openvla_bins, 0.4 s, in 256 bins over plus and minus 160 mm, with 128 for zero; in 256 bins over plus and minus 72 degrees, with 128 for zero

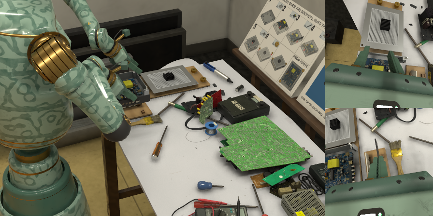R -110 -41 1974, 64 46 62, 37 52 -77, 2. L -103 -163 2140, 66 48 58, 30 54 -79, 48. Base. Camera 1159, 0 -83 -56

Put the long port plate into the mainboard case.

115 91 172 128 127 128 0 187 102 156 129 142 130 119 128 128 128
